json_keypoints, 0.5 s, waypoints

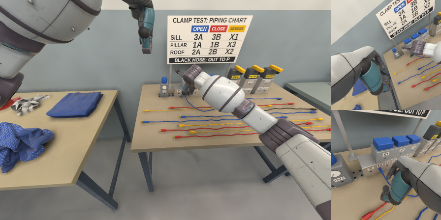R 921 -194 69, 17 30 -94, 67 -73 -11, 13, tips 24 35 133, 26 82 136, 9 55 93. L 655 22 429, 0 0 -100, -100 0 0, 13, tips 24 -34 133, 26 -81 135, 8 -55 93. Base. Head -4 40. Camera 227 -6 531, 76 -5 -64, -7 -100 0
{"right": {"points": [900.0, -230.1, 181.6, 909.3, -181.9, 70.8, 931.7, -206.1, 67.1], "thumb": [24.1, 34.6, 133.1], "index": [25.9, 81.8, 135.6], "middle": [8.8, 54.5, 92.8]}, "left": {"points": [655.2, 22.0, 548.9, 638.6, 21.9, 428.9, 671.8, 21.9, 428.9], "thumb": [24.0, -34.5, 133.3], "index": [25.9, -81.4, 135.0], "middle": [8.2, -54.8, 93.2]}, "base": [0.0, 0.0, 0.000], "head": [-0.070, 0.699]}

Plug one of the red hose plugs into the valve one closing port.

{"right": {"points": [880.3, -207.5, 172.1, 872.9, -161.8, 60.1, 905.2, -170.5, 59.4], "thumb": [23.8, 34.4, 133.1], "index": [25.7, 81.7, 135.5], "middle": [8.8, 54.6, 92.4]}, "left": {"points": [655.4, 21.7, 549.0, 638.5, 21.8, 429.0, 672.3, 21.8, 429.0], "thumb": [23.9, -33.8, 133.5], "index": [25.7, -80.8, 135.2], "middle": [8.2, -54.9, 93.2]}}
